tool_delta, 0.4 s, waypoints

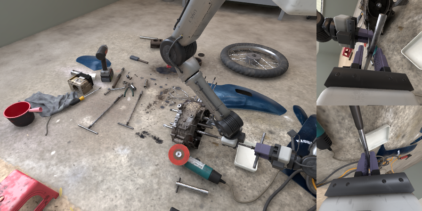R 331 665 486, 40 90 18, 46 -36 81, 8. L 408 640 431, -79 25 56, 40 90 17, 30. Base. Camera 839, 0 68 74, 100 0 0

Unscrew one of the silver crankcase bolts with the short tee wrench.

R501500499501500500492 L501500471500500528500 B500499500
